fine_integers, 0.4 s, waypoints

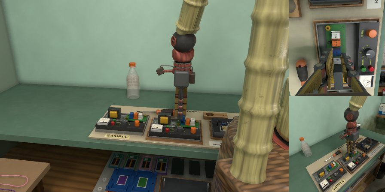R 548 79 952, 0 0 -100, -93 38 0, 16. Base. Camera -277 392 1375, 91 -19 -37, -21 -98 -1
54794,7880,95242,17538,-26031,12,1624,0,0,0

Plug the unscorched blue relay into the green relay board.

54906,7905,94089,17642,-25941,16,45,8,4,0
